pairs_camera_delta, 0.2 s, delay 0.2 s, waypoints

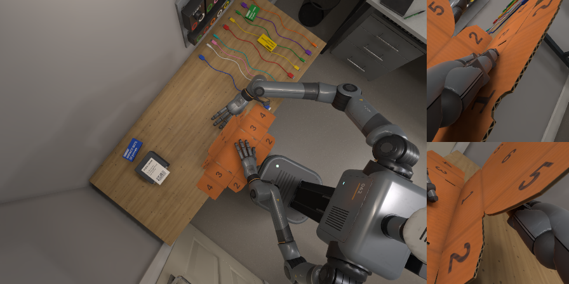R 86 -129 1228, -27 31 91, -73 55 -40, 29, tips 60 103 74, 33 143 96, 6 153 101, -22 144 97. L 166 85 1290, -22 -25 94, 21 93 29, 28, tips 58 -103 74, 33 -143 96, 6 -153 101, -22 -144 97. Base. Camera 2068, 0 -8 -100

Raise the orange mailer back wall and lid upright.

R: position x=+20 y=+20 z=-2 rotation rx=+0.0 ry=+0.1 rz=+0.0 grip=-1 thumb thumb_x=-2 thumb_y=+1 thumb_z=+0 index index_x=+0 index_y=-1 index_z=+0 middle middle_x=+0 middle_y=-1 middle_z=+1 ring ring_x=+0 ring_y=-1 ring_z=+1 | L: position x=-1 y=+4 z=+10 rotation rx=-3.2 ry=+0.1 rz=+0.0 grip=-14 thumb thumb_x=+1 thumb_y=+1 thumb_z=+0 index index_x=-2 index_y=+12 index_z=+11 middle middle_x=+0 middle_y=+0 middle_z=+0 ring ring_x=+0 ring_y=+0 ring_z=+1 | base forward=+0 left=+0 turn_left=+0.0
